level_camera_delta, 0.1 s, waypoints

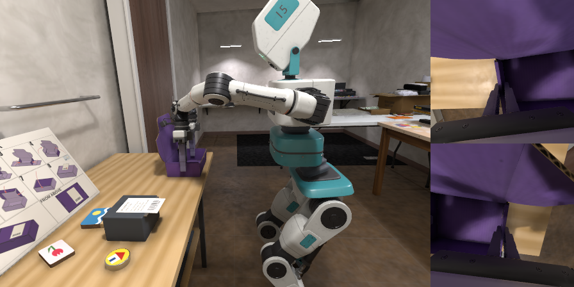R -132 364 1133, 0 100 0, 9 0 100, 8. L -152 363 924, -1 99 -16, 9 16 98, 13. Base. Camera 1206, -1 27 96, 100 4 0

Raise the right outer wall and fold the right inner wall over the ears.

R490503500499500500492 L491504500491500500487 B500500500
